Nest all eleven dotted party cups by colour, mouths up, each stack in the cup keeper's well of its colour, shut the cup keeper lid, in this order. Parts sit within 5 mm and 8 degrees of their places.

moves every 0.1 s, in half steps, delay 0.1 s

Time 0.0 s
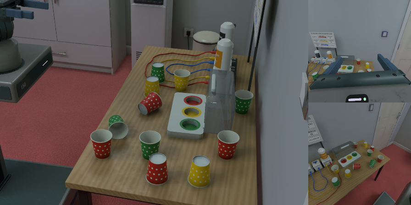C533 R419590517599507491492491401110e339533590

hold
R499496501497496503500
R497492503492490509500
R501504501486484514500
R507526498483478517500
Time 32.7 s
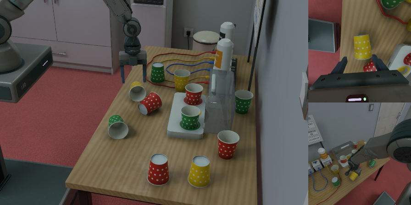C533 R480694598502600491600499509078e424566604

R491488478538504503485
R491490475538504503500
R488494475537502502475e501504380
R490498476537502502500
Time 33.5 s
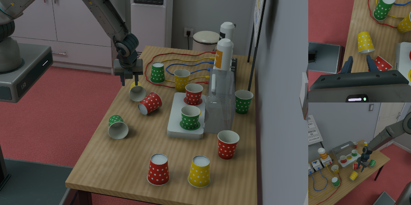C533 R477691588501588547600498503032e424569552

R494512478537502502494
R498512482530502501500
R498508487523502499500
R500504494514502500500
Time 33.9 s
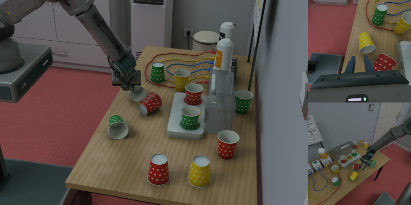C533 R476693584501576565600498501026e424577539

hold
hold
hold
R499512513500502500500
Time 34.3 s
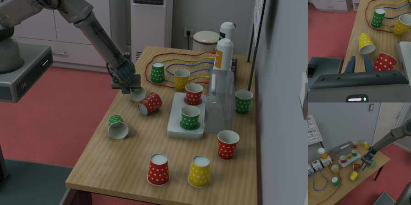C533 R476694583501572570600498500026e423580535

R496522527
R498532537500502500500
R501536537
R501540537500502500500
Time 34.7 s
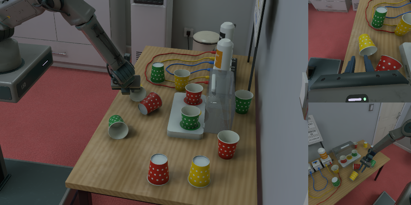C533 R476698588502572570600498499026e425582535

R504538534
R501530525
R500520517
R500510508
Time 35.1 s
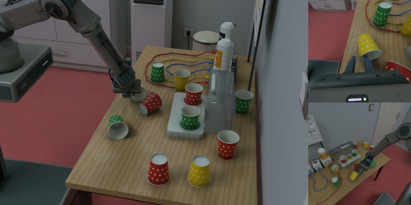C533 R476706595503572570600498498026e429589536

hold
R500500500
R500500500500500500474
hold
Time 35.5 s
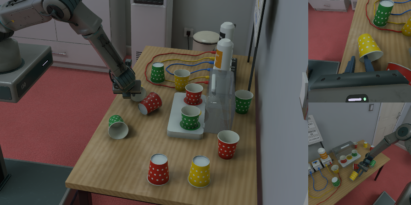C533 R476707596503572570600498498026e430590537

hold
hold
hold
hold
R499472499494498500500
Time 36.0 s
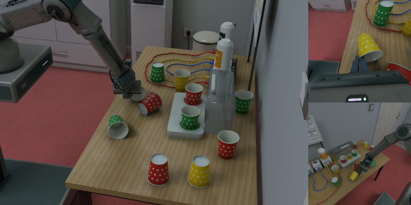C533 R476707596503572570600498498004e430590537

R500442494487496499500
R504428490477494498500
R510430484470492496500
R519434480466490495500
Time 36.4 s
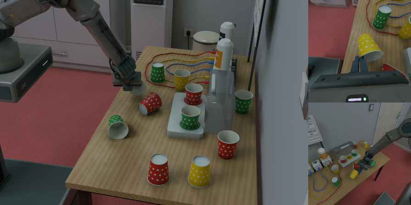C533 R476697594502578563600497501004e427578544

R528438474464488494500
R536444468463488492500
R542448465463490492500
R547456462464490491500
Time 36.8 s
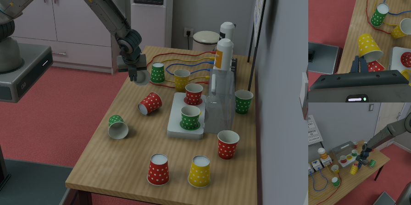C533 R482684589502591542599493510004e423564561

R551464461466488490500
R556474459466488490500
R558478459466488490500
R560484460467488488500
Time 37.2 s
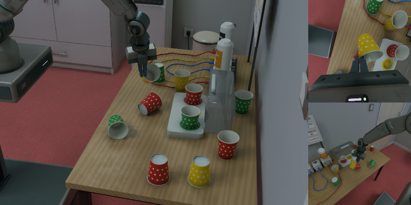C533 R493676581506598518597490521004e422560573

R561488459467488485500
R561490459467488485500
R561492462467486485500
R563498463468486484500
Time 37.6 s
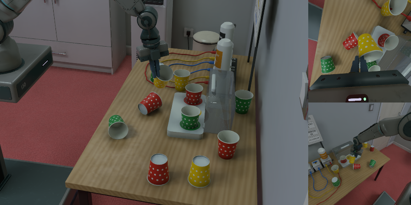C533 R506673572515599495594487532004e425563581

R564502464468486484500
R563508466468486484500
R564514470468486481500
R563522474470486480500
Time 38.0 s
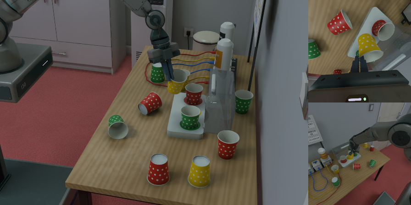C533 R521674564530592473587485547004e431572591

R560530480471486481500
R548530488476488485500
R534528494481492488500
R516518498490496493500
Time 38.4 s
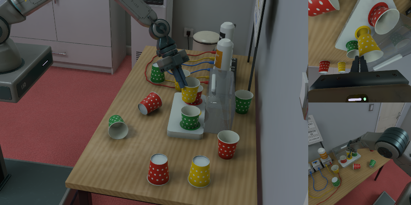C533 R532679561542582461581485556004e435581599

R504508498497498497500
hold
hold
hold
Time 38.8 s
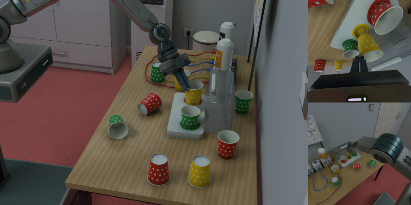C533 R534681560546578458579485559004e436584603

hold
R498516496506500508500
R500532494512500514500
R501536493510500512500
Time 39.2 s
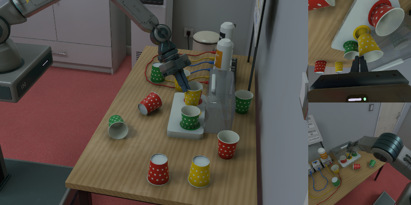C533 R534683560543581460580486558004e437584601

R500532497507500507500
R501526499
R506524494
R508522491499500499500
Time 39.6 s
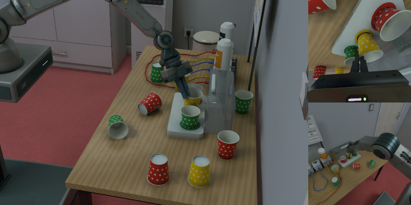C533 R534690559539585464581487558004e440588594

R507520496496500496500
R497522503491500489500
R489524509487500485512
R492514509490500488500
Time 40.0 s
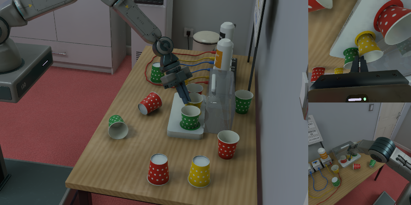C533 R534695558543581460580486558005e441592597

R496504504496500496500
R500498497
hold
hold
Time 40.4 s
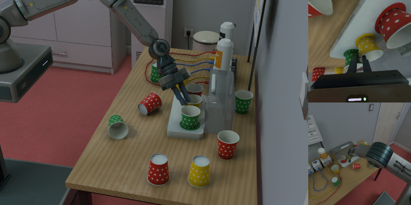C533 R534696559546578458579485559016e440595605

hold
hold
R492472500503500503500
R480446500507504504504e482438469
R464440491516508510500e477422440
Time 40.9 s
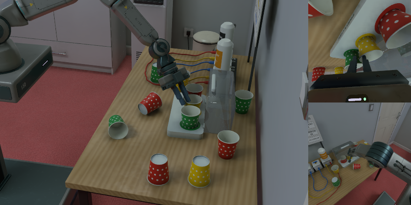C533 R533694560545579458580485559016e440593604

R453456480526510516508e477426417
R444470469529512519500e476438403
R437482465532512519500e476450400
R434492462532512519500e478462402
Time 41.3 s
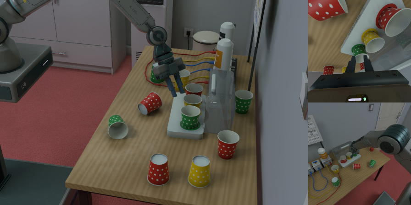C533 R524684556535588468585485550024e435577589

R435498461532512519500
R437504459533512518500
R435508458533512518503
R435508458533510518500
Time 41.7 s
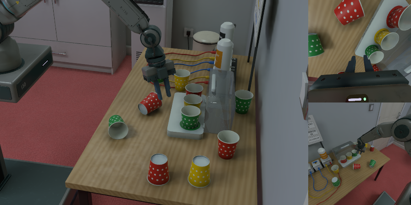C533 R510683548520597487591486539024e430571569

R434510459534510516500
R435510458533510515500
R435512458533512515500
R437512459534510513500
